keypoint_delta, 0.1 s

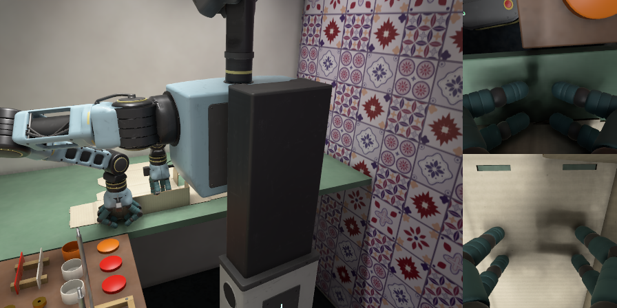R -245 590 1052, 0 100 0, 41 0 -91, 76, tips 19 -46 131, 19 46 131, -19 46 131, -19 -46 131. L -340 609 894, 0 100 0, -94 0 -34, 20, tips 19 18 110, 19 -18 109, -19 -18 109, -19 18 109. Base. Camera 607, 1 37 93, 100 -1 0

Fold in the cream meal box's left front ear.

R501514499506499487494499515t500502500i500498501m500498501r500501501 L488501506503499513498499487t500500500i500500500m500500500r500500500 B500500500
